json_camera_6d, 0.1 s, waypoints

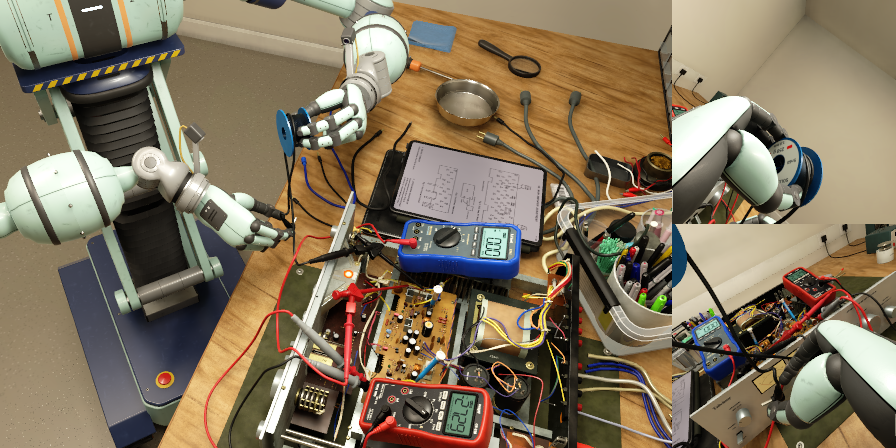R -86 0 962, 70 11 70, 46 69 -56, 12, tips 15 28 125, 15 66 125, 6 43 74, -10 40 66. L -53 -136 860, -85 42 -31, -49 -43 76, 37, tips 15 -20 123, 24 -73 125, 5 -71 125, -10 -43 56. Camera 879, 5 -66 -75
{"right": {"position": [-0.086, 0.000, 0.962], "rotation": [0.547, -0.715, -0.436, 0.457, 0.691, -0.560], "gripper": 0.012, "thumb": [0.015, 0.028, 0.125], "index": [0.015, 0.066, 0.125], "middle": [0.006, 0.043, 0.074], "ring": [-0.010, 0.040, 0.066]}, "left": {"position": [-0.053, -0.136, 0.860], "rotation": [-0.182, -0.798, -0.575, -0.489, -0.433, 0.757], "gripper": 0.037, "thumb": [0.015, -0.020, 0.123], "index": [0.024, -0.073, 0.125], "middle": [0.005, -0.071, 0.125], "ring": [-0.010, -0.043, 0.056]}}

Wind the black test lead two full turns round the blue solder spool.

{"right": {"position": [-0.083, 0.000, 0.963], "rotation": [0.555, -0.714, -0.426, 0.456, 0.690, -0.562], "gripper": 0.011, "thumb": [0.015, 0.028, 0.124], "index": [0.015, 0.066, 0.125], "middle": [0.006, 0.044, 0.074], "ring": [-0.009, 0.040, 0.066]}, "left": {"position": [-0.053, -0.136, 0.859], "rotation": [-0.182, -0.798, -0.575, -0.490, -0.433, 0.757], "gripper": 0.022, "thumb": [0.018, -0.045, 0.117], "index": [0.022, -0.060, 0.123], "middle": [0.006, -0.061, 0.122], "ring": [-0.010, -0.042, 0.056]}}
